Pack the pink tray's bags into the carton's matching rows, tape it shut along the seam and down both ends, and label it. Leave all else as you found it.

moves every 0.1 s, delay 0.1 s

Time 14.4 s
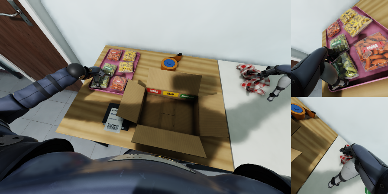C560 R618596319500600500512500599096t515488623i521606624m504606625r487607622l472604602e608488244 L425642362500600500493500400076t515497625i521407626m504407625r488410622l473411609e372584276 E507560

L500488500t500494500i500504500m500503500r500504500l499501499
L500477500t500494500i500504500m500504500r500504500l499501499
L500465500t500496500r500504500l499500499
L500456500r500504500l499499498
L501449499m500502500r500504500l499499498
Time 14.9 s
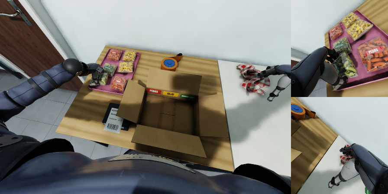C560 R618596319500600500512500599096t515488623i521606624m504606625r487607622l472604602e608488243 L425633362500600500493500400063t516491625i521413625m504413625r488415622l473418611e371581276 E507560

L504446498501500500500t499498500
L510447496501501500500t499499500
L518453493501502500500
L532469488502503500500e509500517
L545485484502503499500t500499500e515510520
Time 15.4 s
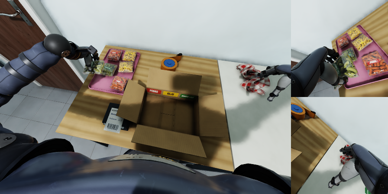C560 R618596319500600500512500599096t515488623i521606624m504606625r487607622l472604602e608488244 L429607360500600502492502400063t515492625i521414625m504414625r488417622l472417609e370574280 E507560

L551495482502502499500e522517523
L552499482502502499500e527520525
L552500481502502500500
L552500481502503500500
L552500481502503500500
